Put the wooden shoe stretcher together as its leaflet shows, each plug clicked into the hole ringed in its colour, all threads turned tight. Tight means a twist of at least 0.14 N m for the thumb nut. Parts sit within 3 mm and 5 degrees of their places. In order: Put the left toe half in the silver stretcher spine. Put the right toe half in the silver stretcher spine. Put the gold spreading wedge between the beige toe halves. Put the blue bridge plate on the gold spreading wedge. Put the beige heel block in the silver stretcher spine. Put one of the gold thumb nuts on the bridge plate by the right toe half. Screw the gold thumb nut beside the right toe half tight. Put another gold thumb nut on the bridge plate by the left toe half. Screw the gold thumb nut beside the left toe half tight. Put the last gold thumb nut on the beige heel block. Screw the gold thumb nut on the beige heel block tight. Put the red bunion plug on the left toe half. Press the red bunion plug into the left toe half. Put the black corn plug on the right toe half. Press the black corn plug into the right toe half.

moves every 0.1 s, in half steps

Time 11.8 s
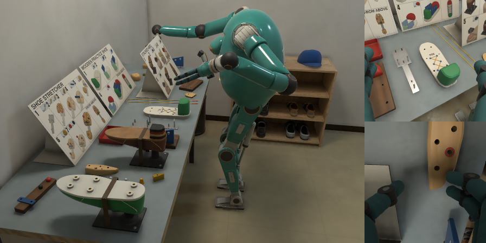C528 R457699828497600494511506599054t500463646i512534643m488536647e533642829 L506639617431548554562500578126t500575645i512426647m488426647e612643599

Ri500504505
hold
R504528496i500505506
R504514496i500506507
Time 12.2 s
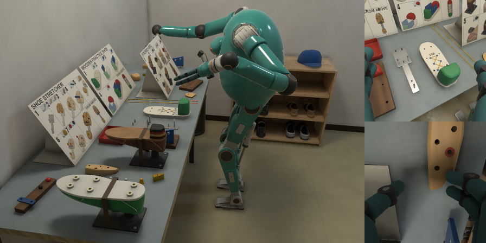C528 R457699827497600495511505599054t500463646i512534644m488536647e533642829 L506639617431548554562500579126t500575645i512426647m488426647e612643599

R504496498
R504474500i500506505
R504454502i500505503
R500446500i500501500
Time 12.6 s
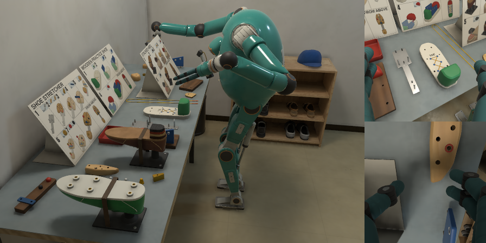C528 R457692827499600492510508599057t500463646i512540650m488536647e533641831 L505638617431548554562501579126t500575645i512426647m488426647e612643599

R502460498i500497497
R502482500i500496497
hold
hold
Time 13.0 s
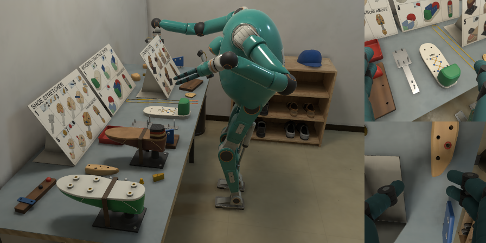C528 R458688827499600492510508599055t500463646i512536647m488536647e533638831 L505638617431547554562501579126t500575645i512426647m488426647e612643599

R500502500
hold
R502502502 B500500501
R507502507500502500500e507498511 B500500504
R511502513500504500500 B500500507
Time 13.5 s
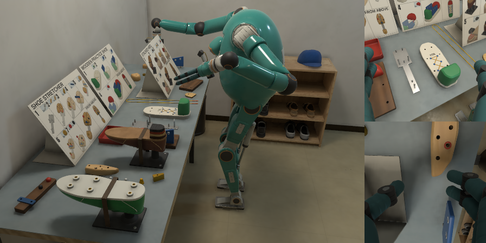C528 R458688827499600492511508599055t500463646i512536647m488536647e533638832 L506639616430548554561501579126t500575645i512426647m488426647e612643599

R516502517500504500500 B501499509
R520502520500504500500 B501499512
R522502524500506500500 B501499514
R527504527500508500500 B501499516
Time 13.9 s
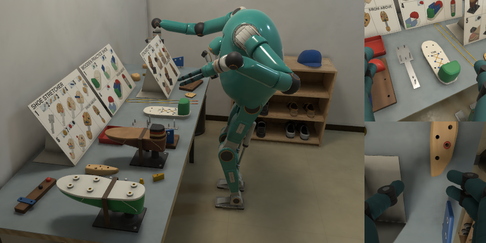C528 R458688827499600492511508599055t500463646i512536647m488536647e533640834 L510639614428548551558501581126t500575645i512426647m488426647e616643600

R529500531500508500500 B501499518
R531502533500508498500 B502499520
R534502535500508498500 B502499522
R536502537500508500500 B502499523
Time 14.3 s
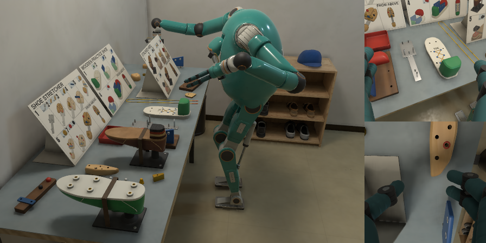C528 R458689827499600492511508599055t500463646i512536647m488536647e532641838 L516639610425548547553501585126t500575645i512426647m488426647e623643603

R538500536500508500500 B501499523
R538500538500510500500 B501499523
R536500539500510500500 B502498523
R536502539500510498500 B502498523
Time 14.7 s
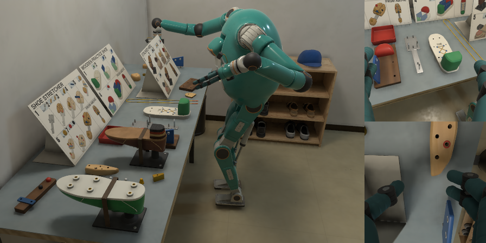C528 R458688827499600492511508599055t500463646i512536647m488536647e532643842 L524639606422547541547501588126t500575645i512426647m488426647e631643606

R534502537500508498500 B502499522
R536502535500508500500 B501499522
R533498533502508500500 B501499521
R529500531502508500500 B501499519
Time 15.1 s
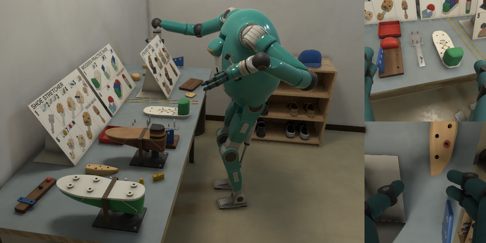C528 R458688827499600492511508599055t500463646i512536647m488536647e531644845 L532639603420547536541501591126t500575645i512426647m488426647e638643610

R525500528500506500500 B502499517
R522502524500506500500e524494522 B501499515
R518500520 B501499512
R518500516500504498500 B501499510
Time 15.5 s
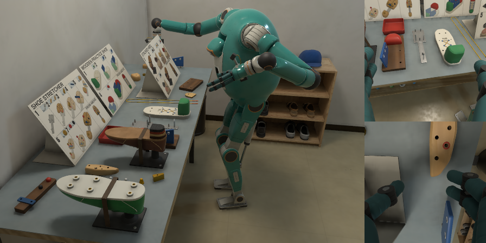C528 R458688827499600492510508599055t500463646i512536647m488536647e531643847 L536639601418547533538501593126t500575645i512426647m488426647e643643613

R513502511 B501500507
R505502508500502500500 B500500505
R502500504
hold
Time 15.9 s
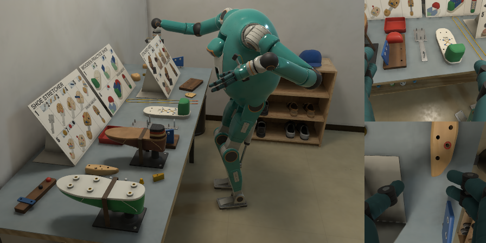C528 R458689827499600492511508599055t500463646i512536647m488536647e530643848 L538639600418548532536501593126t500575645i512426647m488426647e645643614

hold
hold
hold
hold
R500474500
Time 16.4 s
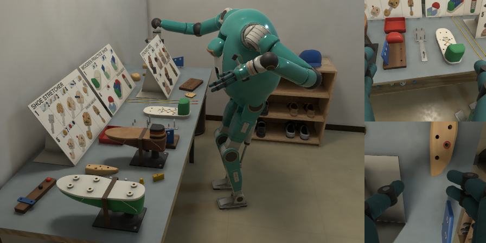C528 R458689827499600492511508599055t500463646i512536647m488536647e530643848 L538639600418548532536501593126t500575645i512426647m488426647e645643614

R500446500e496456517
R500420500e493424527
R502406498e492412525
R502398498e492416517
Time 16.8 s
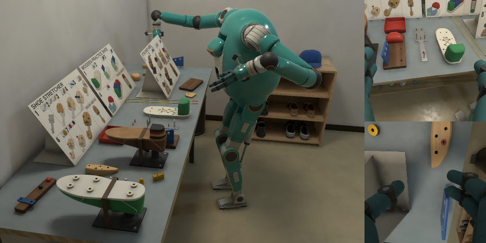C528 R458673827499600493511508599055t500463646i512536647m488536647e529630852 L538639600418548532536501593126t500575645i512426647m488426647e645643614

R500394500e491414511
R498396502e491412507
R496396502e492420501
R494396505e487426493
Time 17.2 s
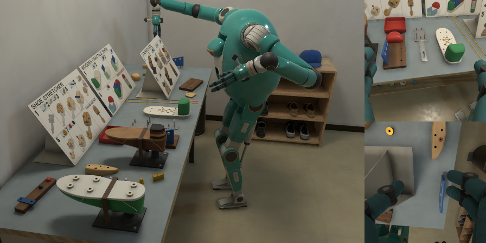C528 R457650828499600492511508599055t500463646i512536647m488536647e527612854 L537639600418548532536500593126t500575645i512426647m488426647e645643614

R491396507e484426485
R479402512e478430476
R464412518e468436465
R444458526e453466456
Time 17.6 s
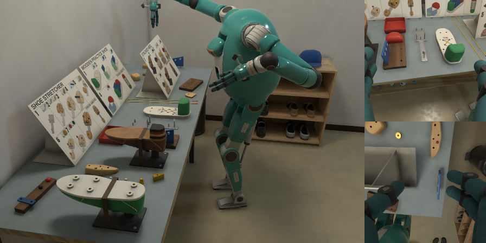C528 R453629830499600492511508599055t500463646i512536647m488536647e522597849 L538639600418548532536501593126t500575645i512426647m488426647e645643614

R433504533498500500500e449492453
R442558528
R462584520
R477606512
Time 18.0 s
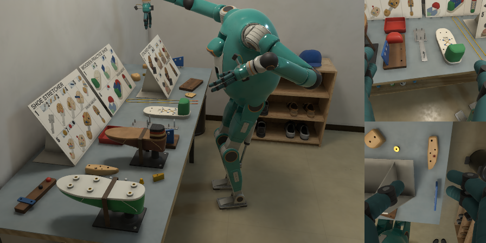C528 R441638836500600491511509599055t500463646i512536647m488536647e514599842 L537639600418548532536501593126t500575645i512426647m488426647e645643614

R487604507
R492604503
R494606503
R496606500
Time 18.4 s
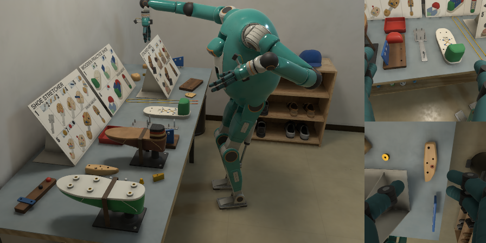C528 R439660837499600492511508599055t500463646i512536647m488536647e514610843 L538639600418548532536501593126t500575645i512426647m488426647e645643614

R498604500
R498602500
R498598500500502502500
R498582500
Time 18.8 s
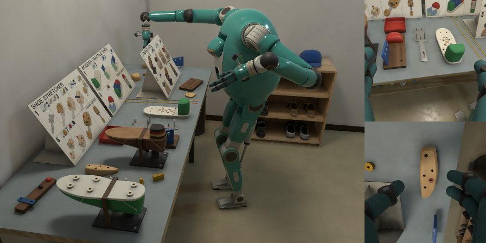C528 R439682837499600492511508599055t500463646i512536647m488536647e515620842 L538639600418548532536501593126t500575645i512426647m488426647e645643614

R500560500
R500532500
hold
hold
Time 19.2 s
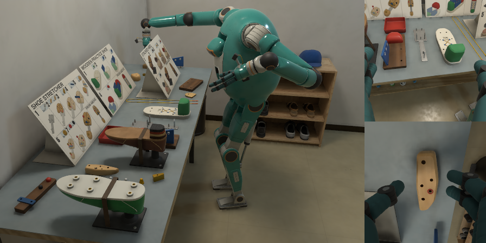C528 R439691837499600492511508599055t500463646i512536647m488536647e514624841 L538639600418548532536501593126t500575645i512426647m488426647e645643614

hold
R498516500
R496532500500500498500
R496544500
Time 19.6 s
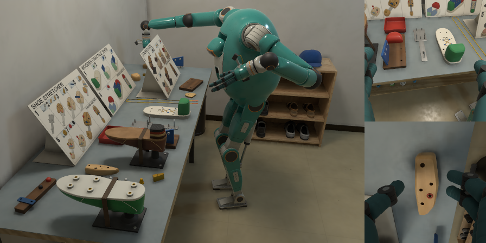C528 R439695837499600492511508599055t500463646i512536647m488536647e514626840 L538639600418548532536501593126t500575645i512426647m488426647e645643614

R496544500
R498540500
R500530500
R500516500
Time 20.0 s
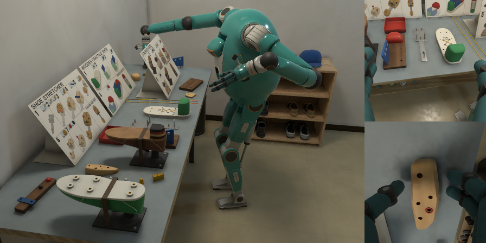C528 R438703837500600492511508599055t500463646i512536647m488536647e512630837 L538639600418548532536501593126t500575645i512426647m488426647e645643614

hold
R500500500
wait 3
R500502500
hold
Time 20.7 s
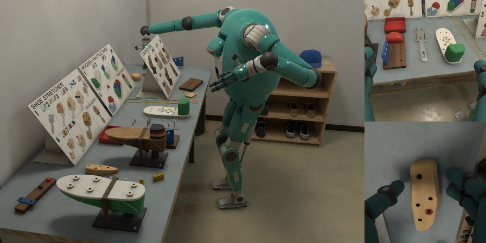C528 R438703837499600492511508599055t500463646i512536647m488536647e512630836 L538639600418548532536501593126t500575645i512426647m488426647e645643614

hold
hold
Rt500508500i500491500m500492500
R502500500t500512500i500488500m500488500
Rt500512500i500488500m500488500
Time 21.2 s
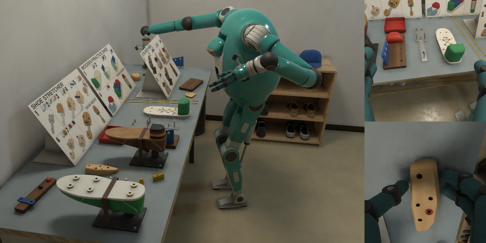C528 R439703837499600492511508599039t500471646i512528647m488528647e512630837 L537639600418548532536501593126t500575645i512426647m488426647e645643614

Rt500508500m500492500
R500494498t500506498i500496499m500496499
R500488498t500514494i500490496m500489496
R500480500t500522491i500484494m500482494
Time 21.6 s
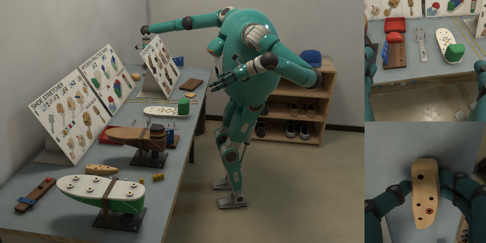C528 R439702837499600492511508599033t500475645i512524646m488526647e513630837 L537639600418548532536501593126t500575645i512426647m488426647e645643614

R500474500
R500470500t500522492i500483495m500481494
R500472500
R502482500
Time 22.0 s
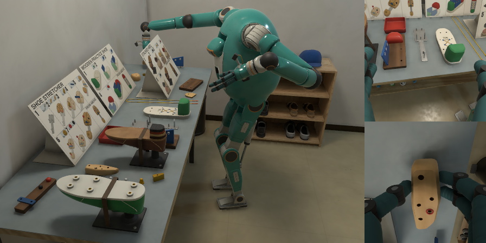C528 R439696837499600492511508599032t500476645i512523646m488526646e513627839 L538639600418548532536501593126t500575645i512426647m488426647e645643614

hold
R500500502
hold
hold
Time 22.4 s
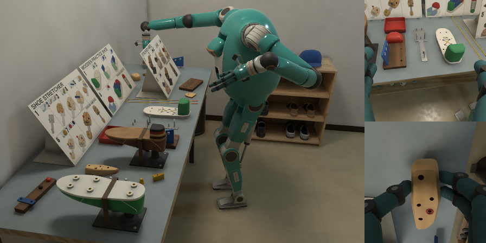C528 R439696837499600492511508599032t500476645i512523646m488526646e513627839 L537639600418548532536501593126t500575645i512426647m488426647e645643614

R502474498e503480510
R506446497
R514416497
R521402494
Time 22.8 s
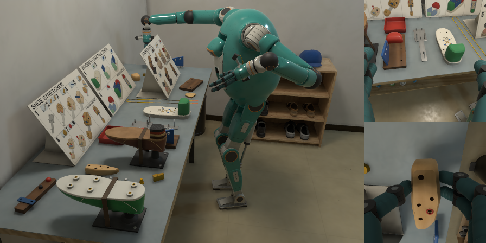C528 R441683836499600492511508599032t500476645i512523646m488526646e515621843 L537639600418548532536501593126t500575645i512426647m488426647e645643614

R527392491
R531392489
R533392491500498498500
R533392489
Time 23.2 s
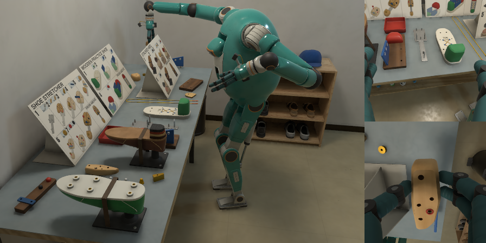C528 R447659834499600492511508599032t500476645i512523646m488526646e521611849 L538639600418548532536501593126t500575645i512426647m488426647e645643614

R533394489e520450514
R535396488
R537398488
R537402488500500500500
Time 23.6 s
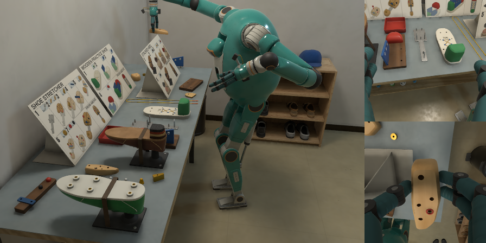C528 R454637832499600492511508599032t500476645i512523646m488526646e525601852 L538639600418548532536501593126t500575645i512426647m488426647e645643614

R535422488
R529448491e515472505
R516474494e508480501
Rm500480493
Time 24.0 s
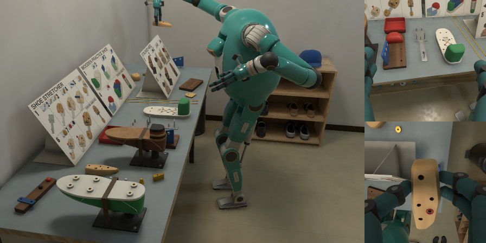C528 R459627830499600492511508599032t500476645i512523646m488526646e528595853 L538639600418547532536501593126t500575645i512426647m488426647e645643614

R500502500
hold
hold
R500498500 B500501500
B500503499
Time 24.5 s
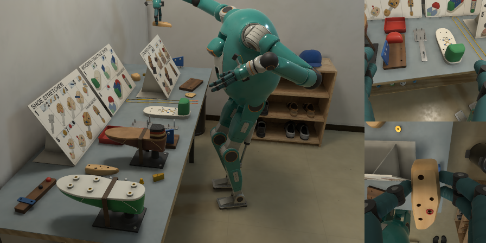C528 R459627830499600492511508599032t500476645i512523646m488526646e528595853 L538639600418548532536501593126t500575645i512426647m488426647e645643614

B501506498
B501509497
B502511497
B502514496
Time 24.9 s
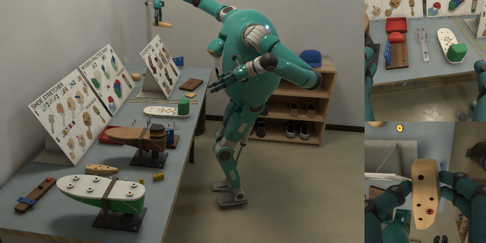C528 R460627828499600492512508599032t500476645i512523646m488526646e529595850 L537639598418548532537501593126t500575645i512426647m488426647e644643610

B502516495
B502518495
B503520494
B503522493
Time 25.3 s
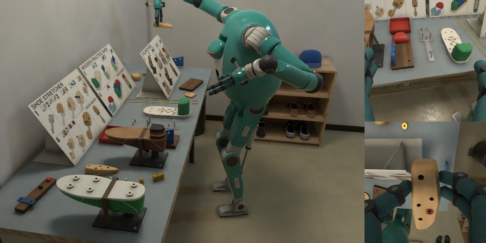C528 R461627822499600492514509599032t500476645i512523646m488526646e531595843 L534639590419548534539501592126t500575645i512426647m488426647e642643601

B503524493
B503526493
R502500500502500500500 B504528492
B504530491
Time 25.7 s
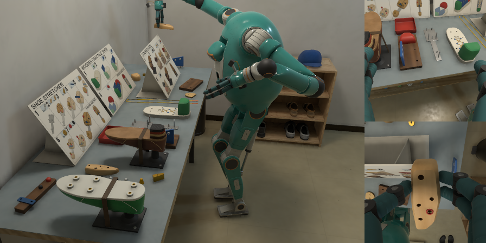C528 R463627813499600492516508598032t500476645i512523646m488526646e533595833 L531638580420548535541501591126t500575645i512426647m488426647e638643589

B504532490
B505534490
R500498498 B505535490
B505536490
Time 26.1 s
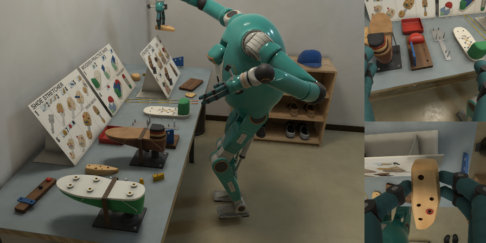C528 R465627802498600492519508598032t500476645i512523646m488526646e536595820 L526639567421548538543501590126t500575645i512426647m488426647e634643573

B505536489
B505537489
B505539488
B505540488
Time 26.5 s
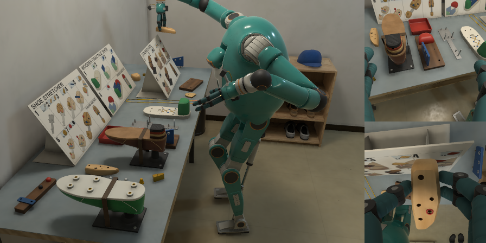C528 R467627790498600492522508597032t500476645i512523646m488526646e538595805 L520638553422548540546501589126t500575645i512426647m488426647e628643555

B505540488
B506540489
B506540488
B506541488
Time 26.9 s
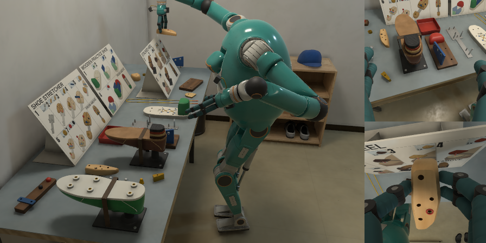C528 R469627777498600493525508596032t500476645i512523646m488526646e540595789 L513639538423548543549501587126t500575645i512426647m488426647e621643536

B505541488
B505540488
B505540488
B506539488
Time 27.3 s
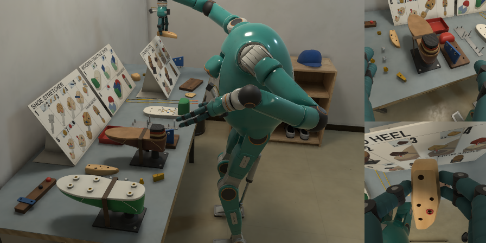C528 R470627763498600493529508595032t500476645i512523646m488526646e542595773 L506639523425548546553501585126t500575645i512426647m488426647e614643517

B506539489
B505538489
B505537489
B505536489
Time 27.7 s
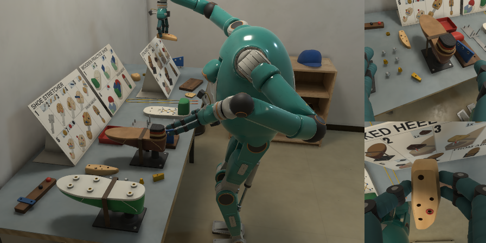C528 R471627750497600493532508594032t500476645i512523646m488526646e543595758 L498639509427548549555500583126t500575645i512426647m488426647e606643500

B505534490
B504532491
B504531491
B504530491
